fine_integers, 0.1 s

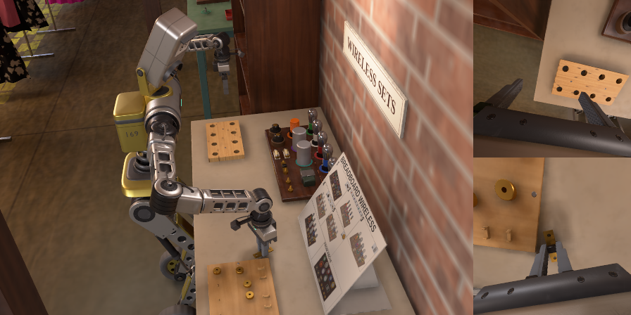R 340 -475 16, -1 -1 -100, -37 93 0, 17. L 290 370 192, 0 0 -100, 0 -100 0, 110. Base. Camera 241 -1636 1216, 3 82 -58, 99 -9 -7
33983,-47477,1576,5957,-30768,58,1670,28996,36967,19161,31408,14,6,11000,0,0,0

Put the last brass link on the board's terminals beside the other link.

33982,-47476,2276,5949,-30772,62,807,28993,36970,19160,31404,9,13,11000,-15,4,2
